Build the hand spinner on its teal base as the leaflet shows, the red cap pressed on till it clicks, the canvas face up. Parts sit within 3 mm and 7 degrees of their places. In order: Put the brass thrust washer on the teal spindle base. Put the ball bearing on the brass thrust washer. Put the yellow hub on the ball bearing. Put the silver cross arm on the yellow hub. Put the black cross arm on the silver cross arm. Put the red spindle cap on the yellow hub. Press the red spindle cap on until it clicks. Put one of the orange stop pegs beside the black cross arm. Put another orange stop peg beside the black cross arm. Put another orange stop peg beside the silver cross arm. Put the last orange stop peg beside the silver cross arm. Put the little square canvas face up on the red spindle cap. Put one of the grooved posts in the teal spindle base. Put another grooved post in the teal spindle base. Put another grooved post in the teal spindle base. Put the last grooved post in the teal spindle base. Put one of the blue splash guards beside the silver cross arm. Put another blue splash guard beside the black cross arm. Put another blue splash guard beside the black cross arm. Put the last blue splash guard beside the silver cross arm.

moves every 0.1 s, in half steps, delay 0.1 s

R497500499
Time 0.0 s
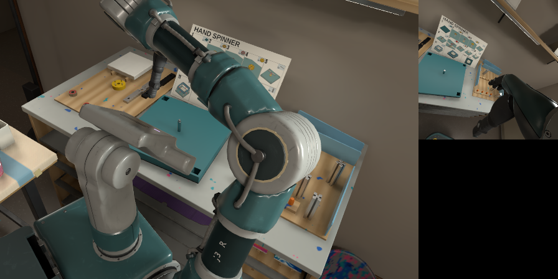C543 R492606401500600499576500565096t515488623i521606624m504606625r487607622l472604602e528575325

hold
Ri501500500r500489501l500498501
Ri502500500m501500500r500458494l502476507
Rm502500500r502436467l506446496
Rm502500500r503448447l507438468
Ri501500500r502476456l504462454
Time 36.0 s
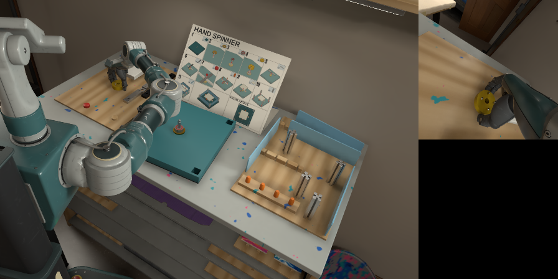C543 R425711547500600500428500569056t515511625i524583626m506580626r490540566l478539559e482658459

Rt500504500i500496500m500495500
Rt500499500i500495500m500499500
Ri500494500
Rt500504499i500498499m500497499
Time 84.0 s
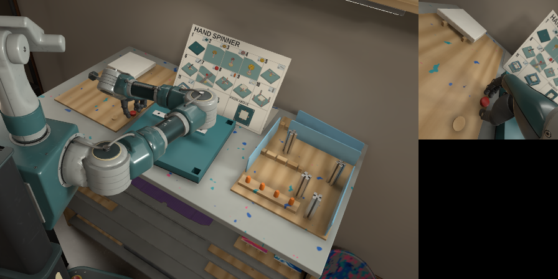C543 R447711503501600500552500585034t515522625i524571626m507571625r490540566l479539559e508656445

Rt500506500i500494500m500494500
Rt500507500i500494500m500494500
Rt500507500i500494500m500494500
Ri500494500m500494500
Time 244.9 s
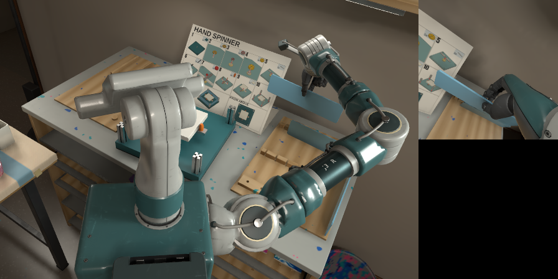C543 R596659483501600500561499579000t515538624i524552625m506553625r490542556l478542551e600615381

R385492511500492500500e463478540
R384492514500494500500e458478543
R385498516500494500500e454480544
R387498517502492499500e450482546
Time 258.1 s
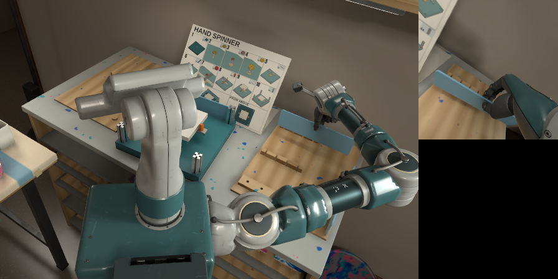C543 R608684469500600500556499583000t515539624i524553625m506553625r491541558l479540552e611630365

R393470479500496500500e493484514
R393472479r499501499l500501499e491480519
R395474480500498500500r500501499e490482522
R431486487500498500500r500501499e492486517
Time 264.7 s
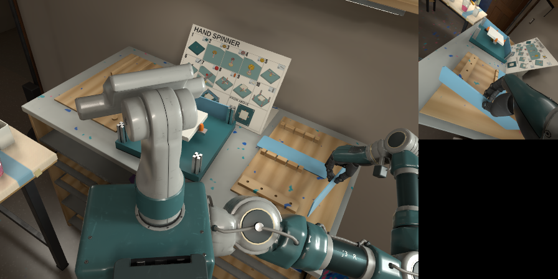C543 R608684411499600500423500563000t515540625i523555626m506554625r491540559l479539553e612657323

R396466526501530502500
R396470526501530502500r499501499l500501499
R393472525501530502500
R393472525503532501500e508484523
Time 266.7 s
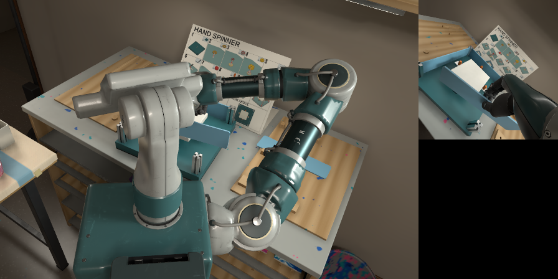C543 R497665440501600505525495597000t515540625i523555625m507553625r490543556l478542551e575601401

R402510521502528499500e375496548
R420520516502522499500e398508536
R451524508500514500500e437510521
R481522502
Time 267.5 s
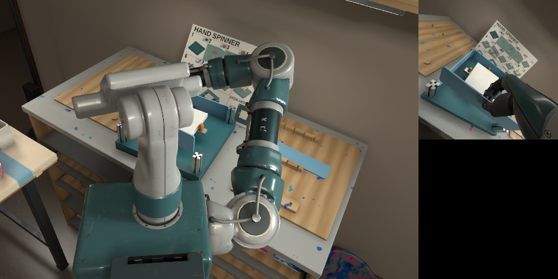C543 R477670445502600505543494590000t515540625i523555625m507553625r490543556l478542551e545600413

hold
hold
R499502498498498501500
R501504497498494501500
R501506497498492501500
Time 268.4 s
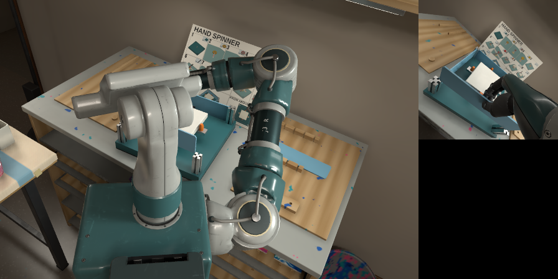C543 R478672445502600503537496593000t515540625i523555625m507553625r490543556l478542551e548602413

R498510496500498500500
R497510497
R497510497
R499508498
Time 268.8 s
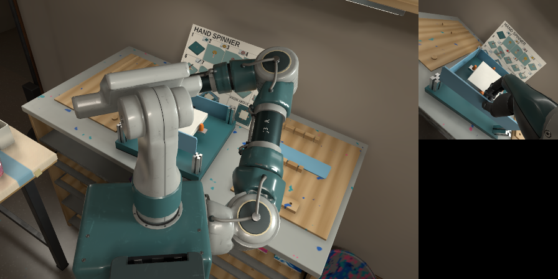C543 R478674444501600503535497594000t515540625i523555625m507553625r490543556l478542551e548603414

R499508498
hold
hold
hold
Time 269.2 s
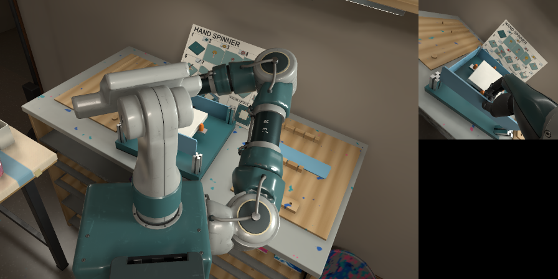C543 R478676445501600503535497594000t515540625i523555625m507553625r490543556l478542551e548604414

R498508496
R498520496
R497532497
R497538497
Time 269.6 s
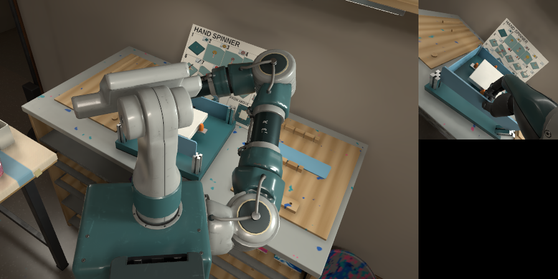C543 R478679444501600503535497594000t515540625i523555625m507553625r490543556l478542551e548605415

R498542496e491518508
R498540496
R498534496
R499526498
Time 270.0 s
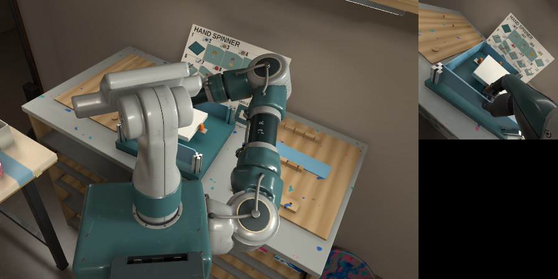C543 R478688444501600503535497594000t515540625i523555625m507553625r490543556l478542551e546609416

R499520498
R497512499t500514495i499493497m499491495
R497506497
hold
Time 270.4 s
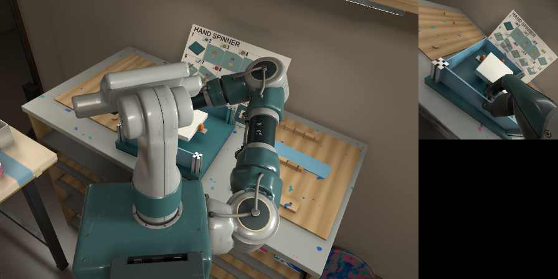C543 R478692444501600503535497594000t515540625i523555625m507553625r490543556l478542551e545612418

hold
R499500498
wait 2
Rt500507498i499497499m499495498
Rt499500500i500500501m500499500
Rt500499500i500501500m500501500
Rt500499500i500502500m500502500
R499500498t500498499i500502499m500502499
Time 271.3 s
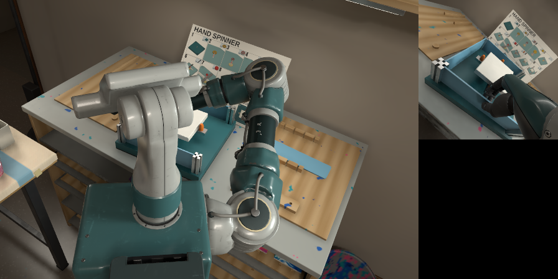C543 R478692444501600503535497594002t515538625i524556626m507554625r490543556l478542551e545612418

Rt500498500i500503500m500503500
Rt500493500i500506500m500507500r500500503l500499503
Rt500494500i500504500r500499503
Ri500503500r500498507l501498506
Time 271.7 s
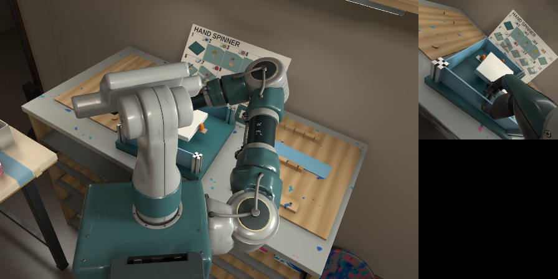C543 R478692444501600503535497594011t515534625i524561625m507560625r490542557l478541552e545612418

Rr500499504
Rl500500503
Rr500500502l500500502
Rl500500502
R498498496r500500502
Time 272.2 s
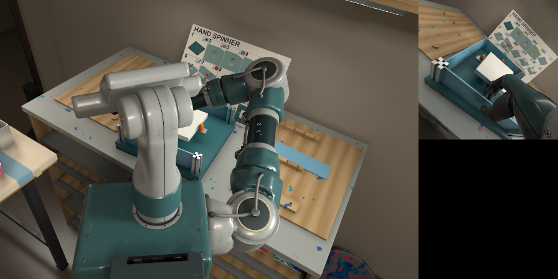C543 R478692444501600503535497594016t515531624i524562625m507562625r490541563l478540558e545612418

R498492496r500500502
R499484498l501500501
R497472499
R497458497r500499501
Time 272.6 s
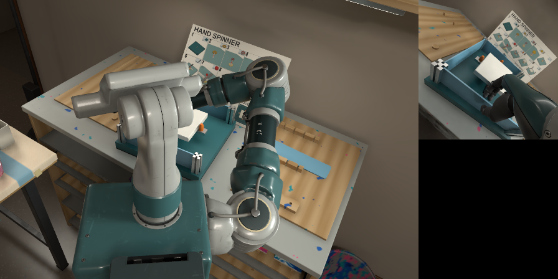C543 R478690444501600503535497594016t515531624i524562625m507562625r490541565l479539559e546611417

R497456497
R498466496e505478491
R499478498
hold
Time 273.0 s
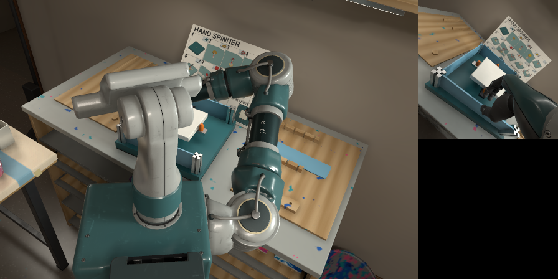C543 R478682444501600503535497594016t515531624i524562625m507562625r490540566l479539560e547607416

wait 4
R498500496
hold
hold
R505490498t500497500i500503500m500503500
R516480497500502500500t500492500i500508500m500508500
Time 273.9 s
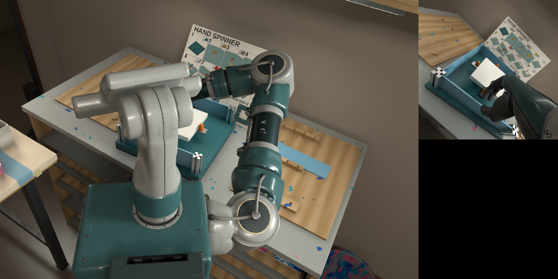C543 R478682444501600503535497594016t515531624i524562625m507562625r490540566l479539560e547606415

R546474500t500487500i500514500m500513500
R572478501499504498500t500483500i500517500m500517500
R595486502499506498500t500482500i500518500m500518500e590496467
R604492503500506500500t500482500i500517500m500518500e595500458
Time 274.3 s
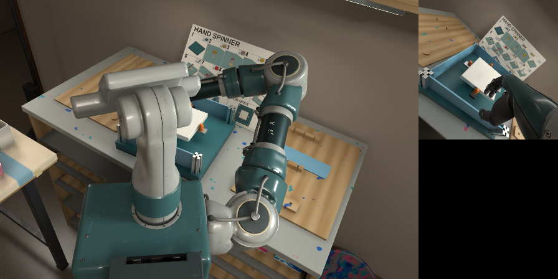C543 R487677444501600503536497593041t515519625i524576626m507575625r490540566l479539560e556605412

R606498504500504500500t500486500i500513500m500513500e599510452
R608502503500504500500e599518446
R608508503500506500500e594522441
R608508503499506498500
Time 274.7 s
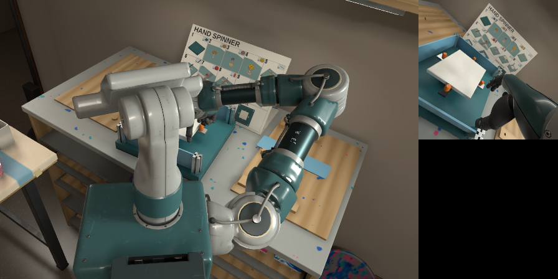C543 R509677445501600502540498592078t515500625i524593626m507593625r490540566l479539560e577606402

R606510502499506498500
R606512502500506500500
R606514504500506500500
R608516503499506498500
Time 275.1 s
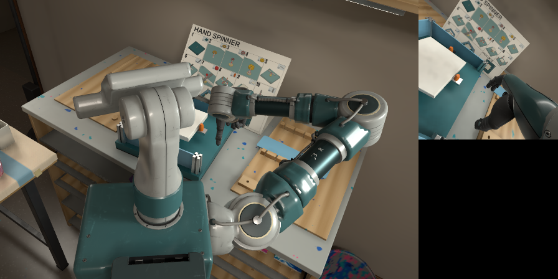C543 R532679446501600502544498590080t515499625i524594626m507594625r490540566l479539560e595613388

R606516502
R606518502500504500500
R607518501500506500500
R607520501500506500500
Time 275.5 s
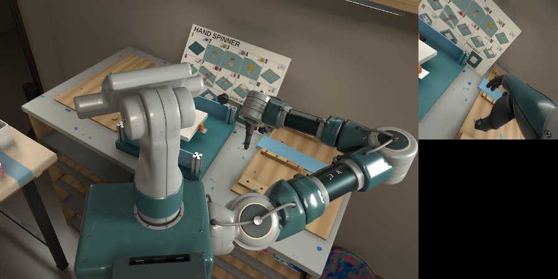C543 R555683447501600501546499589080t515499625i524594626m507594625r490540566l479539560e607624372

R606522502500506500500
R605524504499506498500
R604526503499506498500
R604528503502506499500
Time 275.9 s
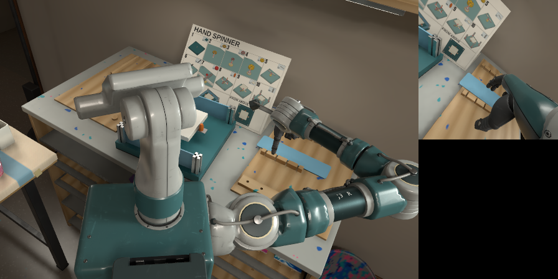C543 R578688448500600500550500587080t515499625i524594626m507594625r490540566l479539560e613633358

R603532501502506499500
R598536500500504500500
R589540503500504500500
R572544501
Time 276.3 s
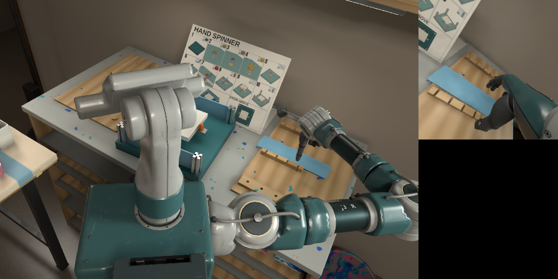C543 R597694449500600500553500585080t515499625i524594626m507594625r490540566l479539560e615637350

R544540500
R519530498502502499500
R501516497
R497504497
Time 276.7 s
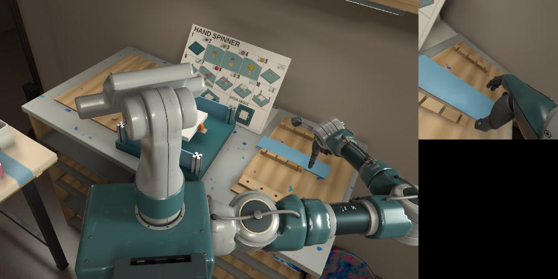C543 R610703450500600500554500584080t515499625i524594626m507594625r490540566l479539560e615638348

hold
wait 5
R496506500
R494518501499500498500
R495524502
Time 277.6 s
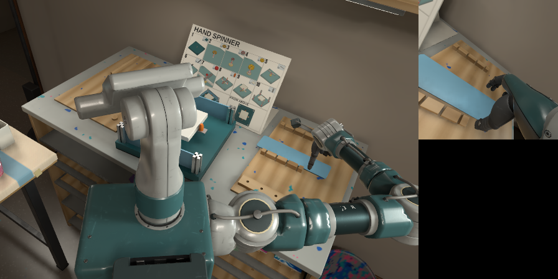C543 R610704450500600500555500584080t515499625i524594626m507594625r490540566l479539560e615638349

R495524502
R497520499
R497514497
R498506496
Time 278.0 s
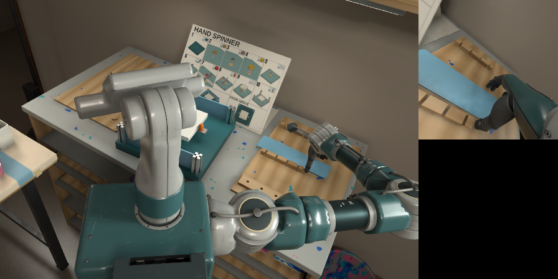C543 R609710451501600500555500584080t515499625i524594626m507594625r490540566l479539560e615637351

hold
hold
hold
Rt500504500i500496500m500495500
hold
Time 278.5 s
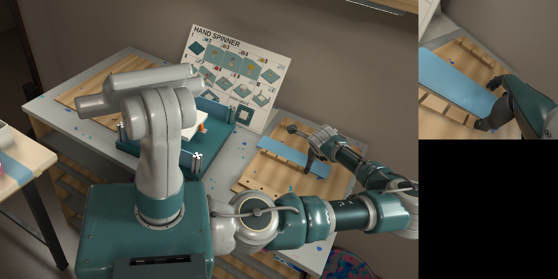C543 R610711450501600500555500584080t515499625i524594626m507594625r490540566l479539560e615637351

Ri500496500m500495500
Rt500503500i500496500m500495500
Rt500504500i500496500
hold
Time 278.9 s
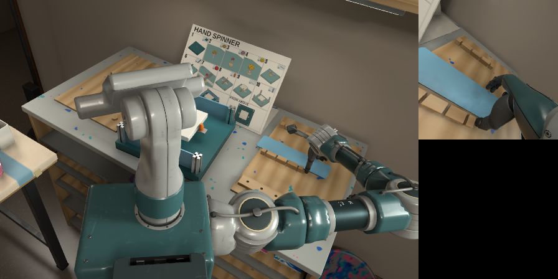C543 R609711450501600500555500584069t515503625i524588626m507587625r490540566l479539560e615637351

Rt500504500i500498500
R497500499m500498500l500500499
R503500497t500503500m500497500r500500498l500500498
R513500490t500503500i500498500r500500497l500500497
R525500482t500504500
R533500477i500498500m500497500r500500497l500500498
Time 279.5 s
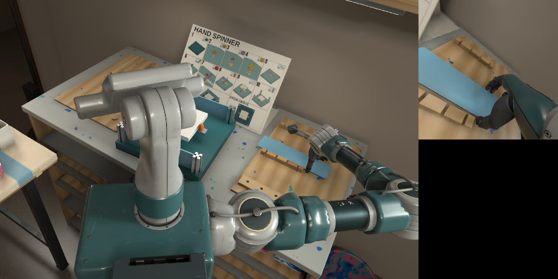C543 R611711450501600500555500584065t515506625i524586626m507585625r490540564l479539558e615638351

R537500475i500498500r500501498l500501498
R537500475t499504500
R535500476i500498500r500501499
R535500476
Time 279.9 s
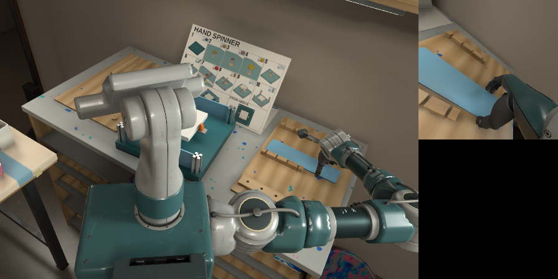C543 R618711446501600500555500584064t516506625i524585625m507585625r490541561l479540555e615639345

R535500476
R535500476
R536502478t500503500
R538502477501500502500
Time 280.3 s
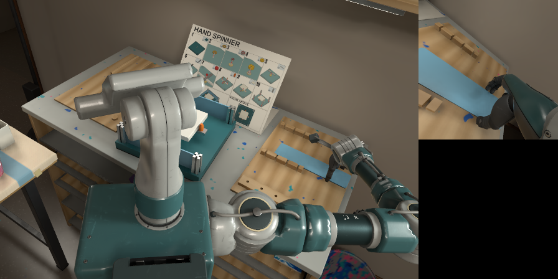C543 R626711441501600500555500584063t515506624i524585625m507585625r490541561l479540555e616641339

R537502475i500499500
R537502475t499503500r500500501l500499501
R535502476t500501500m499499500
R535502476r500500502l500499502
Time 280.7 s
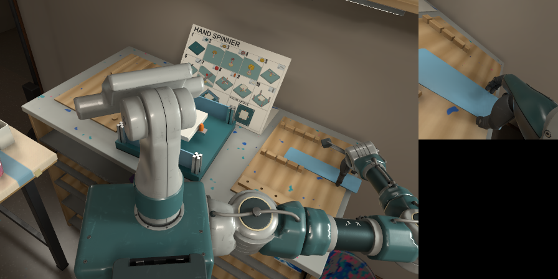C543 R634711437500600501554500584064t516506624i524585625m507584625r490541561l479540555e616642335

R535502476
R538502477t499503500
R537502475m500498500
R535502476e499510492
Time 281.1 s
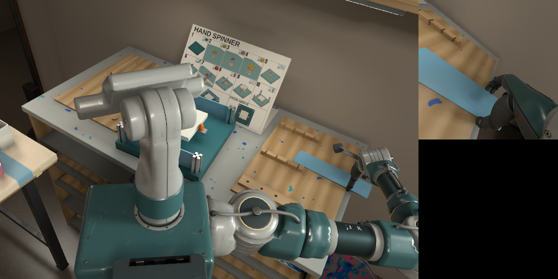C543 R641711432500600500555500584064t516505624i524585625m506584625r490541563l478539557e615642331

R532500479
R528498483500500500500t500503500
R518498486i500499500m500499500
Ri500498500m500499500
